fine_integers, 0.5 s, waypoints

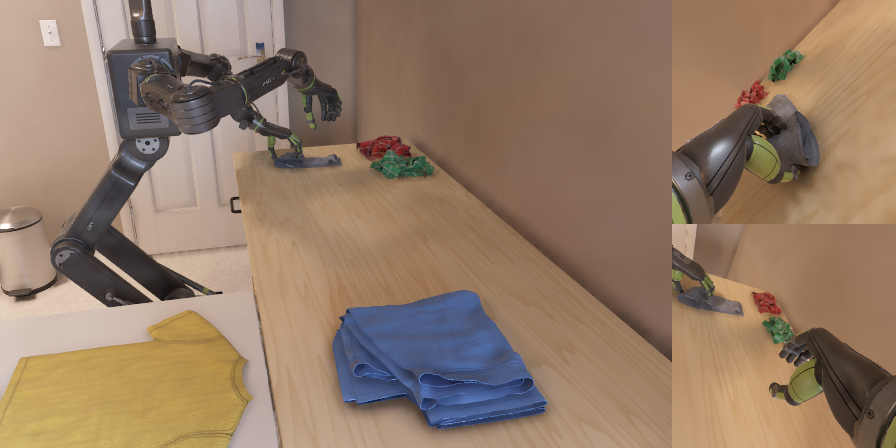R 476 -232 1031, 12 13 -98, 69 71 18, 43, tips 15 18 124, 21 76 125, 4 76 125, -12 76 122, -28 78 109. L 422 165 805, 25 -6 -97, -94 23 -26, 60, tips 15 -10 124, 21 -85 125, 4 -85 125, -13 -85 122, -28 -83 109. Base. Camera 227 -1776 1423, 17 90 -41, 98 -19 -2
47614,-23164,103063,11514,28442,2528,4274,1513,1790,12434,2101,7560,12492,430,7569,12481,-1238,7586,12179,-2785,7824,10941,42211,16465,80497,-18242,23330,-2983,6031,1499,-976,12416,2114,-8541,12541,430,-8472,12489,-1266,-8545,12171,-2758,-8281,10940,0,0,0

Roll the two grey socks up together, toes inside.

47625,-23160,103058,11509,28438,2526,4278,1519,1780,12407,2095,7626,12470,426,7650,12479,-1248,7559,12163,-2777,7831,10937,42926,16286,80332,-18118,23174,-3221,4372,1501,-1776,12416,2115,-7597,12542,432,-7646,12491,-1264,-7564,12173,-2762,-7489,10936,-11,8,2
